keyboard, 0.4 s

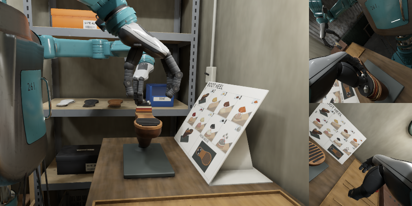R -9 47 484, 0 100 0, 99 0 14, 69, tips 15 5 124, 21 89 126, 4 89 125. L -51 114 815, 1 100 0, 8 0 100, 7, tips 15 -33 125, 24 -56 126, 6 -56 125. Base. Camera 314, 0 15 99, 100 -2 0

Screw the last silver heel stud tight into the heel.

L> r3 e32 x7 thumb 0 8 3 index 0 -6 2 middle 0 -2 2
